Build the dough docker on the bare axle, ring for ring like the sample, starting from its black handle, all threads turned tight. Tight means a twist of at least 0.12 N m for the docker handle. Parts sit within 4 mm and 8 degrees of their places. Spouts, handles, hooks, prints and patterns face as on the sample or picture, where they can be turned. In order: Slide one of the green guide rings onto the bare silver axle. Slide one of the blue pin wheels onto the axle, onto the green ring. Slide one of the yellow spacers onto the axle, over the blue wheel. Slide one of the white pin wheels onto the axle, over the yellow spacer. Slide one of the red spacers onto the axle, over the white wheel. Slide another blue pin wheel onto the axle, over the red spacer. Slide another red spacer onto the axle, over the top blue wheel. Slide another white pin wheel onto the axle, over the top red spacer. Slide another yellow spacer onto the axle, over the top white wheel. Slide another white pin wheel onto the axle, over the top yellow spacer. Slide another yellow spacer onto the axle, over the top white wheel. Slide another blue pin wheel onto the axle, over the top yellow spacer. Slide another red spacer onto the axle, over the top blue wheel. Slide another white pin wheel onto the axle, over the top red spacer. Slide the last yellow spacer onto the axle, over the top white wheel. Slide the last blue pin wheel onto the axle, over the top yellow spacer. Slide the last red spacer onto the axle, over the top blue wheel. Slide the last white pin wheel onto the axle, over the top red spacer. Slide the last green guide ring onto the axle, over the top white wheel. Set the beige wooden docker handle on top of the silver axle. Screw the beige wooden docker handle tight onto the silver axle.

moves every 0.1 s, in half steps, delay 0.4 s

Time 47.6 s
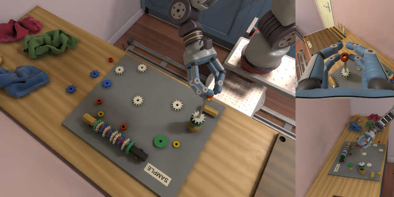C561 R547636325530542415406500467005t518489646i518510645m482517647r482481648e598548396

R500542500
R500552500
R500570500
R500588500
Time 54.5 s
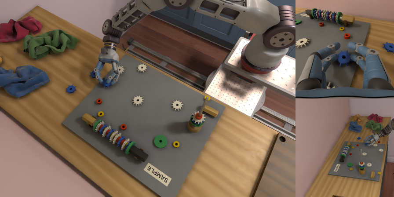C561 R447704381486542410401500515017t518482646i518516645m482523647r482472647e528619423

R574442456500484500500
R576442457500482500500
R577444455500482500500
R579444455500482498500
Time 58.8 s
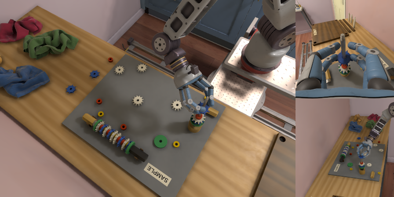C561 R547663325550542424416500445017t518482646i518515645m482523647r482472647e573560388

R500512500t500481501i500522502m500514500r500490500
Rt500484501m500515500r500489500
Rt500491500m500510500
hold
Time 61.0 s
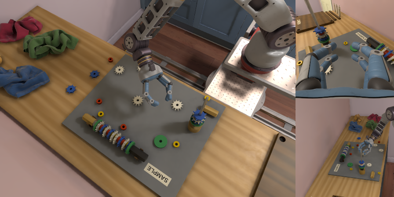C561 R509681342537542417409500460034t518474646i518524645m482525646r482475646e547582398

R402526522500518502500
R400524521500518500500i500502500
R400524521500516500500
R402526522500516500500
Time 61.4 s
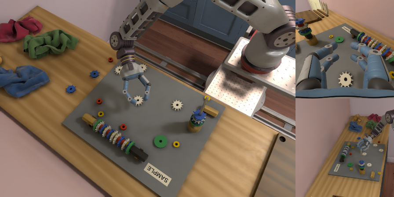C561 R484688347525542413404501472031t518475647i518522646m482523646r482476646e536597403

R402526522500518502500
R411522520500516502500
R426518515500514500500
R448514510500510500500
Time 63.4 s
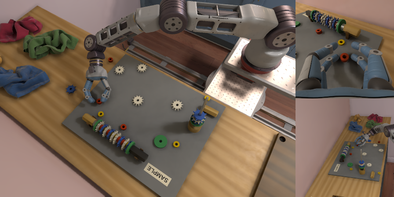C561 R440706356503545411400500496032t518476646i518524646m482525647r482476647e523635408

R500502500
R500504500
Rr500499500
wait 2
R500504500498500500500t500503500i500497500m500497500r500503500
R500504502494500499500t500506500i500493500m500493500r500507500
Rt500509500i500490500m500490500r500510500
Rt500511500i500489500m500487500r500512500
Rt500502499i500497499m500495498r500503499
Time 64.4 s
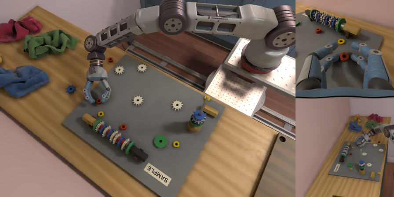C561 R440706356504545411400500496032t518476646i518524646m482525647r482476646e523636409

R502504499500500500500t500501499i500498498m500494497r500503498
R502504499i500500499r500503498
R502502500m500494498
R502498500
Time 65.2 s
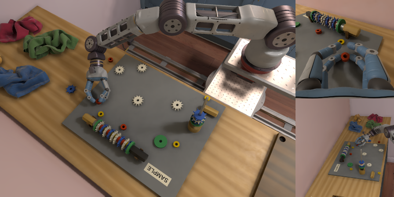C561 R440706356503542409400500496012t518485645i518514645m482520646r482483646e523637409

R522444493500498500500
R546438487500496500500
R569440480500494500500
R580440474500492500500
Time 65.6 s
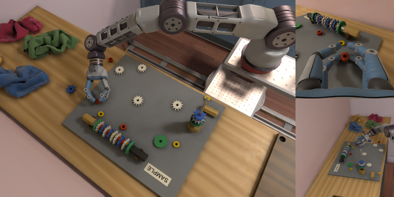C561 R440704356503542409400500496012t518485645i518514645m482519646r482482646e523635409

R583444473500492500500
R584444475500492500500
R584444475500492500500
R584444475500492498500
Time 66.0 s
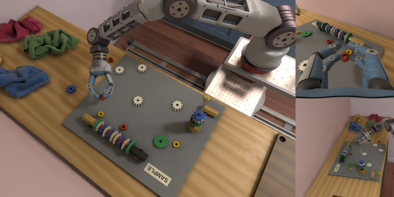C561 R450691353505542409400500494012t518485645i518514645m482519646r482482646e528615407

R584446475500490498500
R582446475500490500500
R582444475500492500500
R584444475500492500500
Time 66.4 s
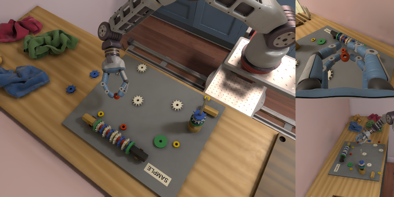C561 R469678348510542410401499489012t518485645i518514645m482519646r482482646e538594404

R584444475500492498500
R584444475500492498500
R585444473500492500500
R584446475500492500500
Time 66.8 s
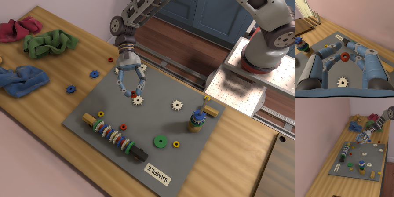C561 R489665342515542411402499483012t518485645i518514645m482519646r482482646e553574400

R586448476500492500500
R587450474500492500500
R587450474500490500500
R589454474500490498500
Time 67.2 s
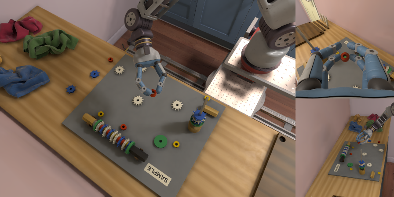C561 R506654337520542412402500478012t518485645i518514645m482519646r482482646e565565398

R589460474500492498500
R580470474498494500500
R569482478498494500500
R549494485
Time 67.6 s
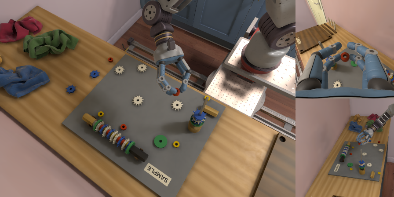C561 R525643331524543413404499473012t518485645i518514645m482519646r482482646e581555397

R529500492500496500500
R513502497
hold
hold
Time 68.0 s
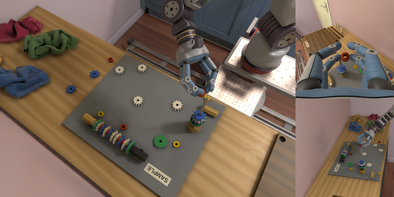C561 R544636325529542414405500468012t518485645i518514645m482519646r482482646e598548396

hold
hold
hold
hold
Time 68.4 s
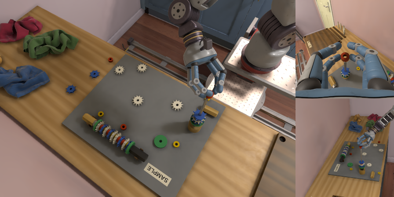C561 R547636325530542415406500466012t518485645i518514645m482519646r482482646e598548396

hold
R500510500
R500520502
R498528501
R500534500
R500538498
R500544500
R500560500
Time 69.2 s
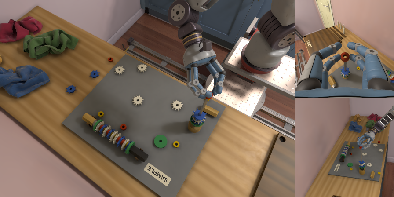C561 R547638325530542415406500466012t518485645i518514645m482519646r482482646e597549396

R500576500
R500584500
R500586500
R500572500
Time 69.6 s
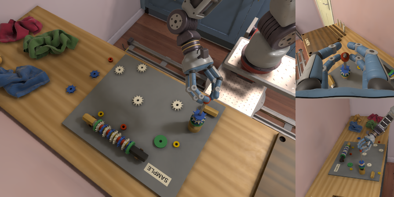C561 R547647325530542415406500466012t518485645i518514645m482519646r482482646e591551394

R500552500
R500534500t500497500i500502500m500498499r500501499
R500522500t500493501i500507501m500502500r500496500
R500510500t500491501i500510501m500505500r500494500
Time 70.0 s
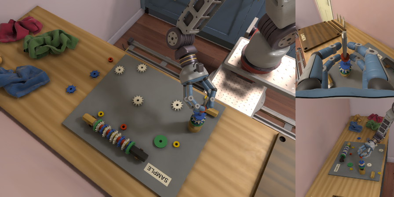C561 R547664325531542415406500466012t518485645i518514645m482519646r482482646e577557391

R500502500500502500500t500493501i500509501m500506500r500494500
hold
hold
hold
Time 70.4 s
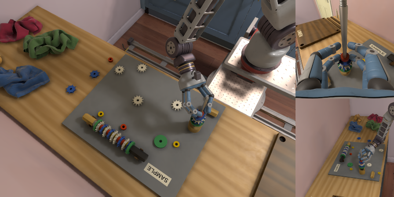C561 R547673325531542415406500466020t518481646i518517646m482520646r482480646e570562389

hold
R496500509
R491498520
R484496541
R478502558t500498500i500502500m500501500r500498500
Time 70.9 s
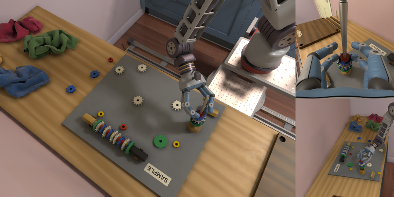C561 R547673325530542414406500467032t518476647i518524646m482525646r482475646e570562389

R468528564500498500500t500494500i500506500m500505500r500495500
R461558560t500492500i500508500m500508500r500492500
R459576552500496500500
R461580544m500504500r500496500
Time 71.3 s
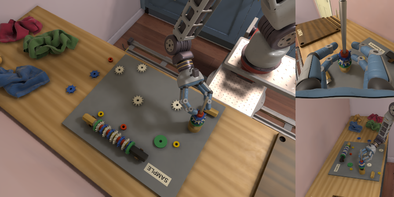C561 R545673332530542414406500467032t518476647i518524646m482525646r482475646e569562394

R464576537502498500500
R472562530502498500500
R481542520
R489526512
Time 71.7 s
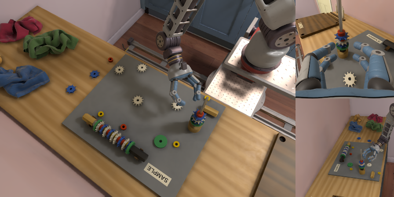C561 R538683343531542415406500465046t518469647i518531647m482531646r482469646e557571399

R494512507
hold
hold
hold
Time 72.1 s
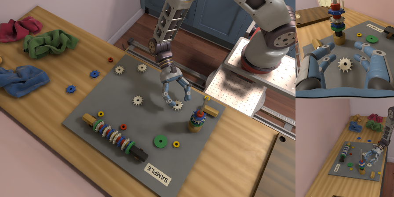C561 R531697349533542415407500464048t518468647i518533647m482532646r482468646e546582403

hold
R500508498502500500500
R500516498
R500526500504500501500
R500530502
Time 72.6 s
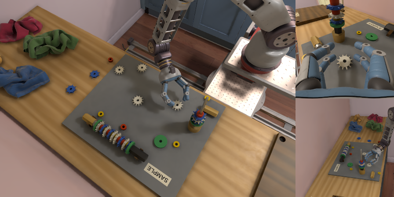C561 R531698350533542416407500464048t518468647i518533647m482532646r482468646e545583404

R500526500502500500500
R500518500
hold
R500502500
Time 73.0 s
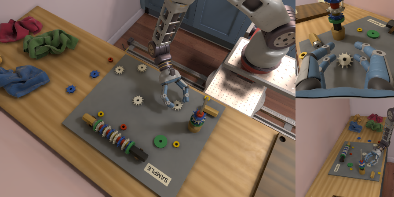C561 R531703350532544416407500464048t518468647i518533647m482532646r482468646e543586403

hold
hold
R500502500
hold
R500504500
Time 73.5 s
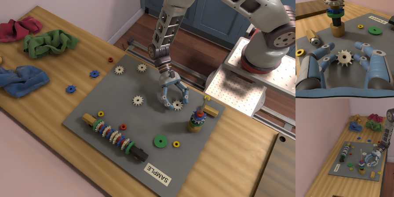C561 R531706350533545417407500464048t518468647i518533647m482532646r482468646e542588403

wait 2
R500502500498500500500t500504500i500497500m500497500r500503500
R500502502496500499500t500507500i500493500m500493500r500507500
R500502502496500499500t500510500i500490500m500490500r500510500
Rt500505500i500489500m500488500r500512500
Rt500505500i500495500m500501500r500500499
Rt500502500m500498499r500502499
R500502498t500504499i500497499m500493498r500508498
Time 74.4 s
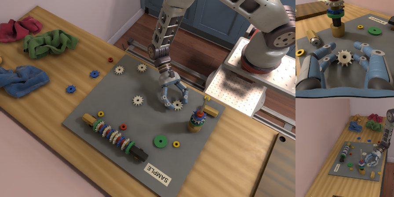C561 R531706350533543416407501464040t518472647i518529647m482530646r482468647e541589403

Rt500505499i500493498m500489498r500511498
R500498500t500504499
R500494500t500504499i500494498m500489498r500512498
R500486500t500503499i500496499m500489498r500512498
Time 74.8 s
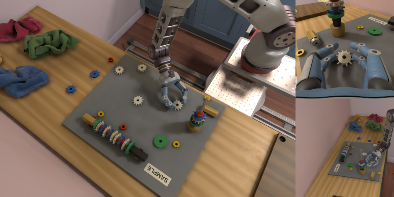C561 R531706350533542416407501464027t518478647i518522647m482528647r482469647e541589404

R500474500
R502452499r500511498
R503430497t500501500
R503410495500502500500
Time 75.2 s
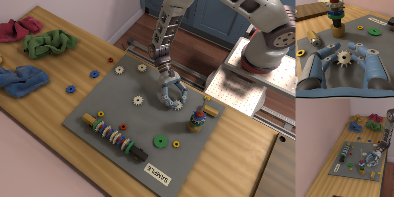C561 R531705350533543416407500464015t518483645i518515644m482526647r482472647e541588404

R506396493500504500500
R509390490500504500500m500489497
R510388484498504500500
R513390480498506500500
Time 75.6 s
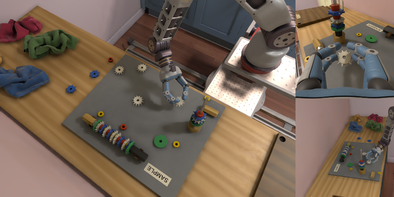C561 R531693350532543416407500464012t518485645i518513644m482526647r482472647e547581403

R515392479498508500500
R519394474500508500500
R523396466500508500500
R529404456498510500500
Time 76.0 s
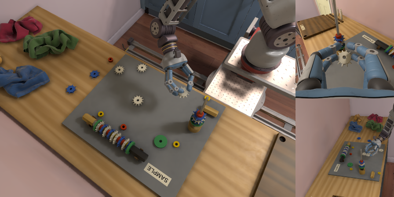C561 R533669347529543414405500468011t518485645i518513644m482526647r482472647e565564402

R536416445498510500500
R540444438498508500500
R540472438498508500500
R530494452
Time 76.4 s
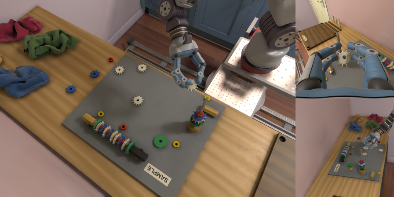C561 R537646340523543413403500474011t518485645i518513644m482526647r482472647e586552401

R519500472
R507504487500502500500
hold
hold
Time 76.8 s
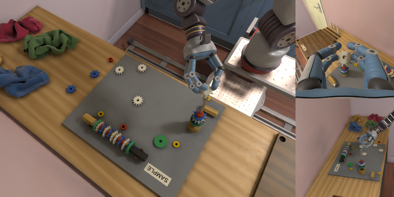C561 R545635327518543411402500481011t518485645i518513644m482526647r482472647e603547399

R500500500
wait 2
R500508500
R500518500
R498526500
R498532500
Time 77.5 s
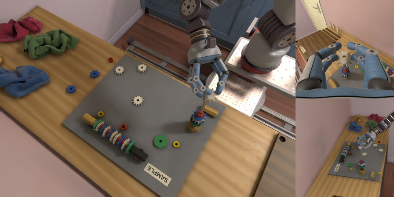C561 R547636325517543411402500482011t518485645i518513644m482526647r482472647e605546398

R500536500
R500542500
R500556500
R500570500
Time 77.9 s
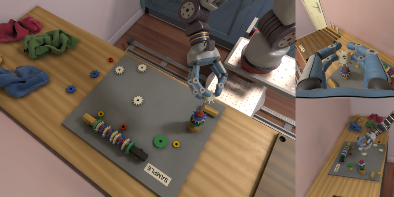C561 R547639325517543411402500481011t518485645i518513644m482526647r482472647e603547397

R500576500
R500576500
R500564500500500500500
R500546498m500490497
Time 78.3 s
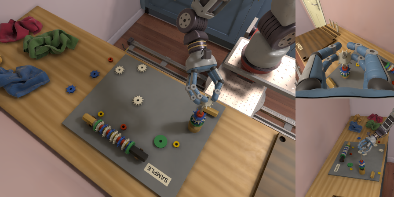C561 R547651325517542411402500481011t518485645i518513644m482526647r482472647e592550395

R500530500t500494501i500506501m500495498r500506498
R500520500t500485501i500516502m500504499r500497499
Rt500479502i500523503m500511500r500491500
Rt500483501i500519502m500512500r500490500
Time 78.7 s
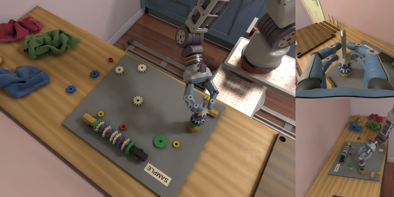C561 R547665325517542411402500481011t518485645i518513644m482526647r482472647e581555392

R500500500m500509500
Rr500497500
Rm500501500r500499500
hold
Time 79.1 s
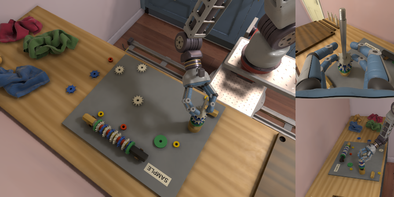C561 R547669325517542411402500481036t518472646i518525646m482529646r482470646e577557391

R500500502i500501500
R498498510
R496496524
R495496546500498500500
R497502563500494500500t500502500i500498500m500498500r500502500
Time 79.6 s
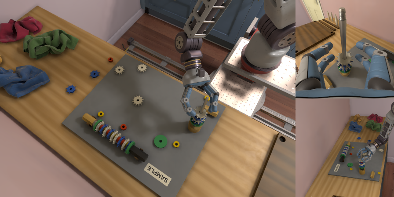C561 R547669325517542411402500481057t518463647i518536647m482537646r482463647e577557391

R510526568500484500500t500505500i500494500m500495500r500505500
R527552566500472500500t500509500i500491500m500492500r500509500
R539566559500466500500t500511500i500489500m500489500r500511500
R546570550502464500500t500503499i500495499m500495499r500505499
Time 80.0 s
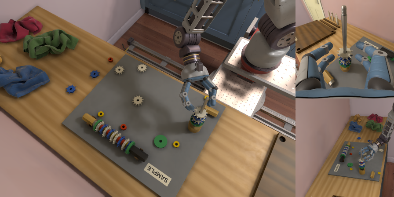C561 R546669332518542411402500480057t518463647i518537647m482537647r482463647e577557394

R545572546502462499500t500508498i500488497m500488497r500511497
R545570546502464499500t500502500i500498500m500499500r500502500
R539564542502468500500t500500501i500499500m500500501
R533552535500472500500t500504499i500493499m500493499r500507499
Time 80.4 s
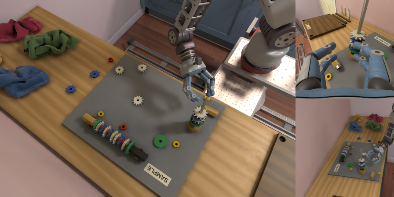C561 R553680346536542416408500461039t518473647i518528647m482529647r482472647e566563400

R523536524500480500500t500500501i500501501m500500501r500500501
R513522513502488500500
R507510506t500498501i500505501r500496501
hold
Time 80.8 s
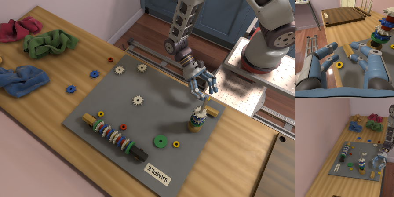C561 R563694356556542428421500439032t518475647i518523646m482525646r482475646e553574402

hold
hold
hold
R500508500
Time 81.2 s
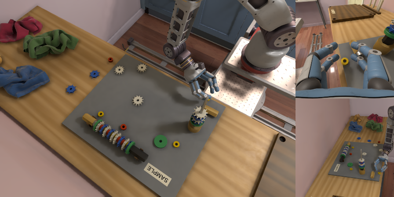C561 R566698359561542433426500433032t518475647i518524647m482524647r482476647e549579401

R500516500501500502500
R500524500503500503500
R502528500503500503500
R500526500
R500518500
hold
